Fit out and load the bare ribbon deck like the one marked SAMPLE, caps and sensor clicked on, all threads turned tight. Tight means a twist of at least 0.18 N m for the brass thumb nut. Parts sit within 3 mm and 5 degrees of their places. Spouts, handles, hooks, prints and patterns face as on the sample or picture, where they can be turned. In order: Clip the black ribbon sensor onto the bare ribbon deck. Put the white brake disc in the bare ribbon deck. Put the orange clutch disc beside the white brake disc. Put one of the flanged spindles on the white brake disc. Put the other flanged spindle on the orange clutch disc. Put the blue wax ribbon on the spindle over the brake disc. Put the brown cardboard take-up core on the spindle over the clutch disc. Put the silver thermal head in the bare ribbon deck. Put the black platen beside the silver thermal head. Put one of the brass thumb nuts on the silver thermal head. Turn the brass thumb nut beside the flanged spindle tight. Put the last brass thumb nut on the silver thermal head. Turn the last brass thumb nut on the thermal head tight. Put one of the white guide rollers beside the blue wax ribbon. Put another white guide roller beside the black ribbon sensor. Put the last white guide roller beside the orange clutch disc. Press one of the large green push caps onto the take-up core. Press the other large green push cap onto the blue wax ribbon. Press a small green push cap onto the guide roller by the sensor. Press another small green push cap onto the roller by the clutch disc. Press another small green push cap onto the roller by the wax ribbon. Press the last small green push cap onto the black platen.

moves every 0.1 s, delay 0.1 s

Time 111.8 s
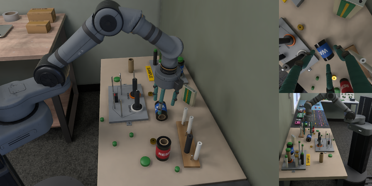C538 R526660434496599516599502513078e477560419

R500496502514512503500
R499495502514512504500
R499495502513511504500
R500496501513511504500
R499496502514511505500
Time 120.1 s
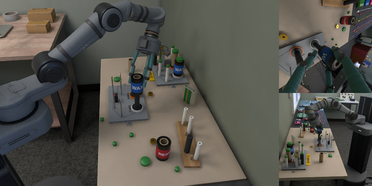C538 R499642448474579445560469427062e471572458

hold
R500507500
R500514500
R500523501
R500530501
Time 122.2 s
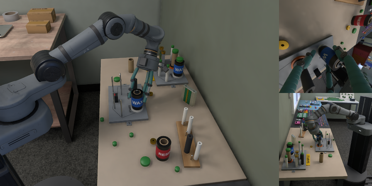C538 R500663449474579445560468427073e473581461

R500483500501500500500
R500469500503499501500
R500458502505497502500
R499455508509494503500
R497458517513492504481
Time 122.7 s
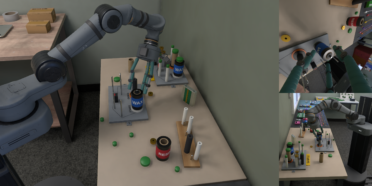C538 R500646450475583450564476427073e470570457

R495467525514491505500
R494477532515491505500
R494487538515491504500
R493493542515491503500
R492497545515490503500
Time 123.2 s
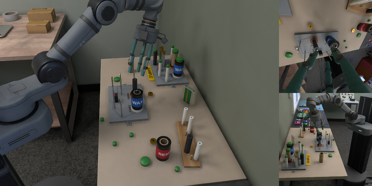C538 R497634468476593471577500436054e466565456

R492500547515490502500
R493501547515490501500
R493500548516490501500
R493500548516490500500
R493500548516489499500
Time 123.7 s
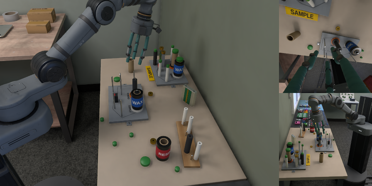C538 R493634493477597493587517455054e464567462

R493500548515489499500
R493500548515490499500
R494500548516490498500
R494501547516490497500
R495506544516490496500
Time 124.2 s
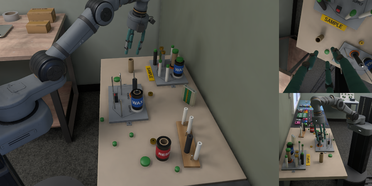C538 R489634518479597515595523479054e461570467

R496515539516490496500
R498527529515491496500
R500536519513493496500
R501532510508496497500
R502523503504498498500
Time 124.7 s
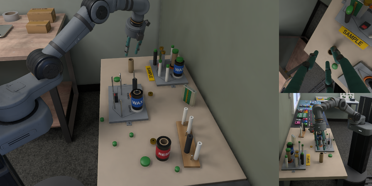C538 R487648531481592533598520499054e457569469

R502512500
hold
R500501500
hold
hold
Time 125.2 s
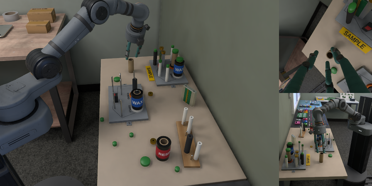C538 R488651532482592535598519499054e458570469

hold
R499505499499500500500
R498510499
R498514499499500501500
R499515499499500501492
R500514500
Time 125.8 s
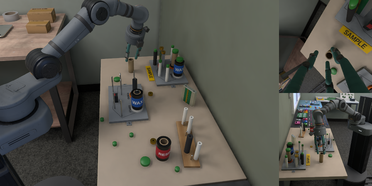C538 R487655531481592533598520499054e458572470

R500512500
R500507500
hold
hold
R500500500500500500487
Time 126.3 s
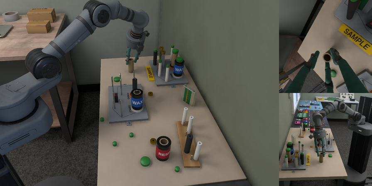C538 R487659531481593533598520499046e459573471

hold
hold
hold
hold
hold
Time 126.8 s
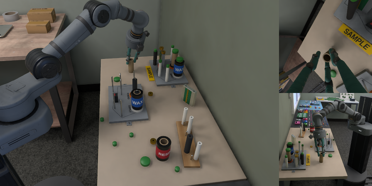C538 R487659531481593533598520499037e459573471

R500500500500500500494
hold
hold
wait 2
R500491500
R500481499
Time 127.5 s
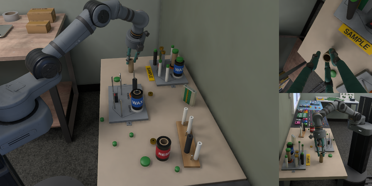C538 R487658531481592533598520499037e458573470

R500466496
R500454492
R502450483500500500500
R503454473
R504463461
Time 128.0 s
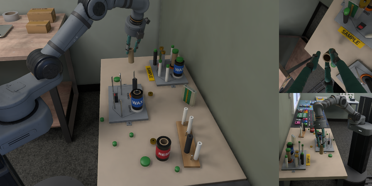C538 R488636524482593533598519499037e456561463

R505471454
R506480448
R506487445
R506491444
R506492444499500500500
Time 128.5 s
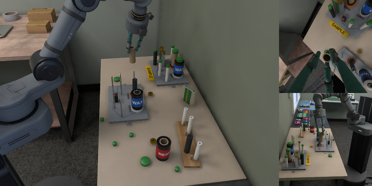C538 R491625498482592534598519499037e452549445

R506492444
R506493445
R505497452
R504504463
R502512479
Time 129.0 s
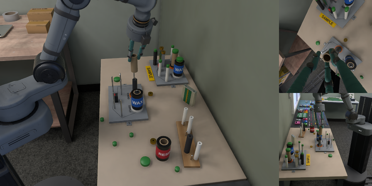C538 R493623472483592534598519499037e451543431

R501516492
R500513499
R500507500
hold
R500501500
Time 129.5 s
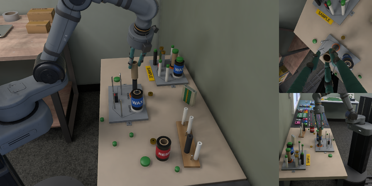C538 R493628470482593533598519499037e452544431

hold
hold
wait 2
R500502500500500501500
R501503500500500502500
R501504500500500502500
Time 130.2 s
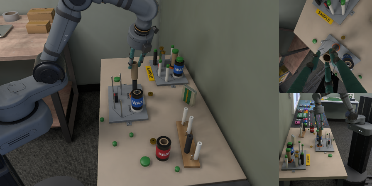C538 R494629470481592533598520499037e453545431

R501505500500500502500
R501505500
R500505500
R500504500
R500504500
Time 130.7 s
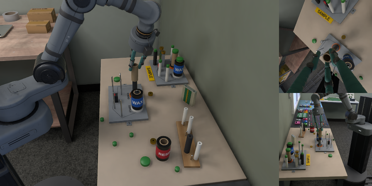C538 R494632470480592533598522499037e455546432

hold
hold
hold
R500507501
R500514501
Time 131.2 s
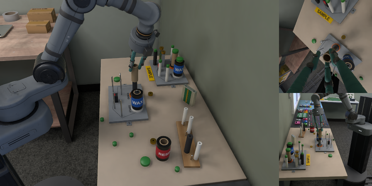C538 R494633470480592533598522499037e455546432

R500523500
R500530500
R500534500
R499534500
R499528500
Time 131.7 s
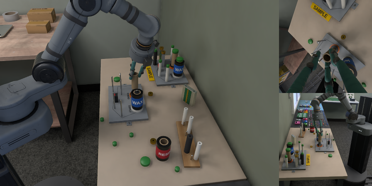C538 R494647470479592534597522499037e460550434

R500521500
R500515500
R500512500
hold
R500505500
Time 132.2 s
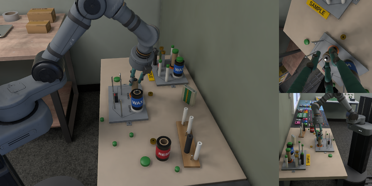C538 R494653470480592534598522499037e462552434

hold
hold
R500504500
R500502500499500501510
hold
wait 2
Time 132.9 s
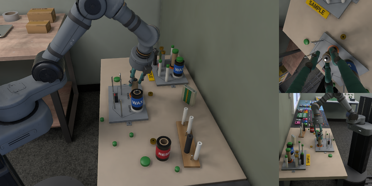C538 R494653470479592533597523498047e462552435

R500498500
R500491500
R501482500500499499500
R503473499500496498500
R506469499501492496540
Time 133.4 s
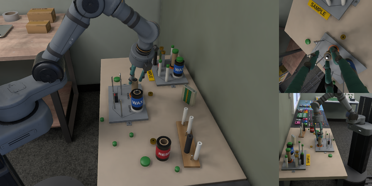C538 R494646470480592532598521501047e459550434

R513477497501488493540
R518490496501485492540
R522498495501483492540
R524500494500483491540
R525501493500483491535
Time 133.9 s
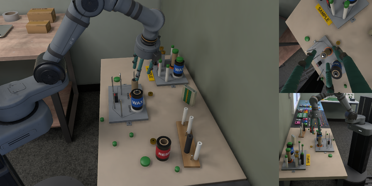C538 R504640467485595529596507528077e462550432

R524501494500483491500
R524500495500483491500
R524500494500483491500
R523500494500483492500
R524500494499483492500
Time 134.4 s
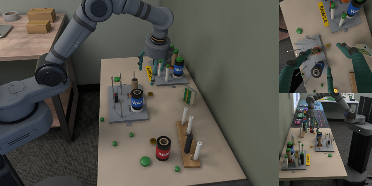C538 R517640464492597525582493557103e468554431

R524501494499483492500
R524501494498483492500
R524500494498483492500
R524500495498483492500
R524500494498483492500
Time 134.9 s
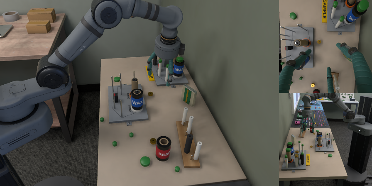C538 R529640461498598519558485580103e475559430

R523500495498483492500
R524500494497483493500
R524500494497483493500
R524500494497482493500
R524500494497482493500
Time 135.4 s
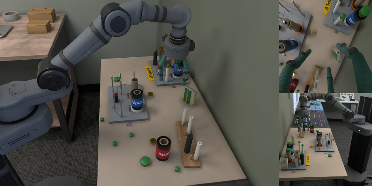C538 R543640457506599514523485596103e482566429

R524501495496483494500
R524505495496483494500
R523513497496483494500
R521519499496484494500
R514521501498489496500
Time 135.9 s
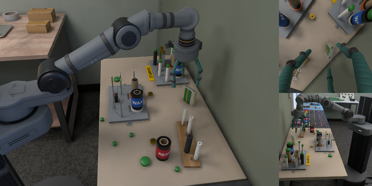C538 R554645455512599510493491599103e490579430

R507519502499495498500
R502511500
hold
R501500500
hold
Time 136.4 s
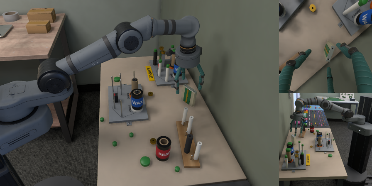C538 R556650455513599510489492599103e490581430

hold
hold
R499506500501500500500
R500512500
R500516500
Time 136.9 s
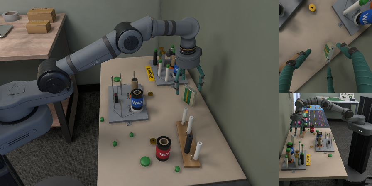C538 R556653455513599510489491599103e490580430

R500517501501500499492
R500516500
R500512499
R500507499
R500503500
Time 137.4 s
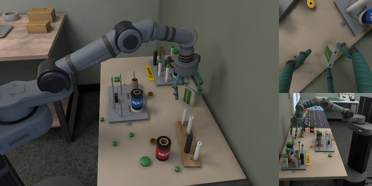C538 R556660455514598511489490599103e490579430

hold
R500500500500500500478
hold
hold
R500501500
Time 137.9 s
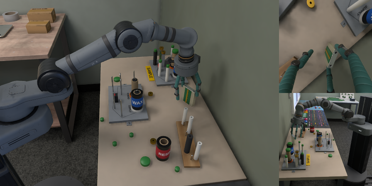C538 R556660456514598511489490599089e490579430

hold
hold
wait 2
R500492500
R498482500499501500500
R493465499499503500500
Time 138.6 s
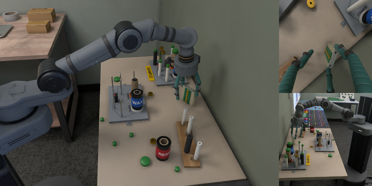C538 R556658455514598511489490599089e489578430

R486454500500505500500
R477451502500506501500
R468455504500507501500
R459463508500508501500
R452471510500509501500
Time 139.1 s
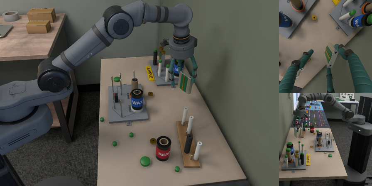C538 R545636456515598509500491600089e476559430

R448480512499508501500
R447487513499508501500
R445491514499508501500
R445493514500508501500
R445493514500508501500
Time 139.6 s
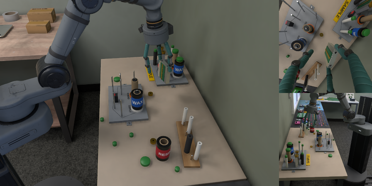C538 R517628463516599506515491598089e451543433

R445493514499508501500
R445493514499508501500
R445493514500508501500
R446492514500508500500
R447493514499508500500
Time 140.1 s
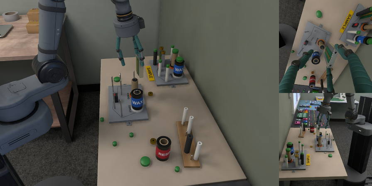C538 R488625471516599504530491595089e428537434

R454498513499507501500
R464504510500505501500
R480512505500504501500
R493516502
R499512501
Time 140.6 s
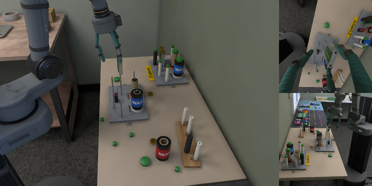C538 R470627475516599501540493591089e419536435

R500506500
hold
hold
R500500500
hold
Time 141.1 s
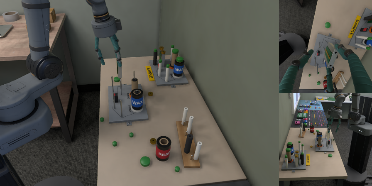C538 R470629476516599501540493592089e420536436

hold
hold
R500500500500500499500
R500502499501500499500
R500504498501500499500
R500504498501500499500
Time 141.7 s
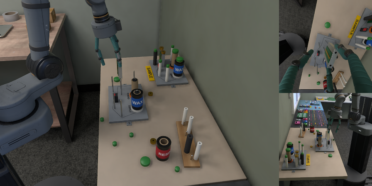C538 R470630475517599502540492591089e419536435

R499505499
R500505500500500499500
R500505500
R499505500
R499505500
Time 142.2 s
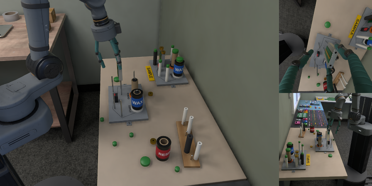C538 R470633475518598502540491591089e419536436

R499505501
R500503500
R501501499
R502501498
R503501498
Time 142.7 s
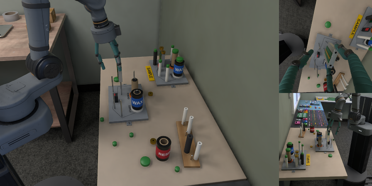C538 R470635475518598502540491591089e420536436

R502501499
R499502501
R498503501
hold
hold
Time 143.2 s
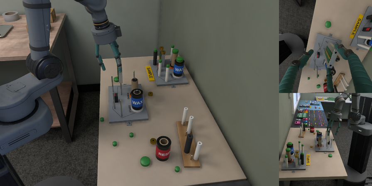C538 R470637475518598502540491591089e420536437

hold
R500506500
R500514500
R500525500
R500533501
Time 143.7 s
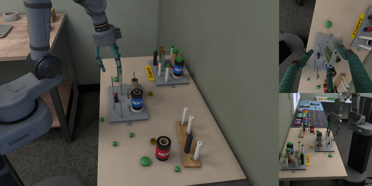C538 R470641475518598502540491591089e422537440

R499535501501499500500
R499530500
R500520500
R499512501500500500510
R499505501
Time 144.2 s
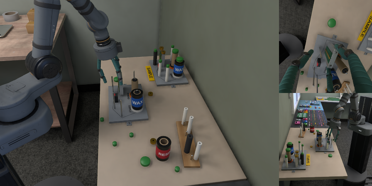C538 R470656475518598503539490592089e429540446

R500501500
hold
hold
hold
hold
